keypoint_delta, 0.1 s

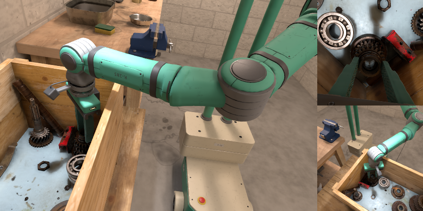R -164 529 528, -1 100 4, -62 -4 78, 47. Camera 673, 8 59 80, 99 -14 0

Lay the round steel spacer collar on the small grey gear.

R500502500509501488491500512
